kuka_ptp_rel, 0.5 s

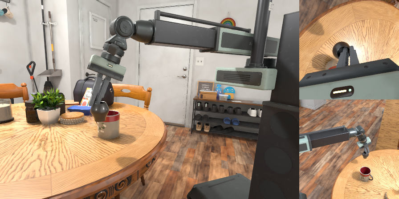R joints -94 260 -1 -69 93, -6 870 177, -1 36 -93, -1 93 36, 7. Torso joints 676. Camera -591 938 300, 89 -41 -19, -41 -91 3

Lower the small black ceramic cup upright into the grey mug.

PTP_REL {A1 7.60, A2 -39.7, A3 0.96, A4 -0.38, A5 -2.76}
GRIP(0.1)
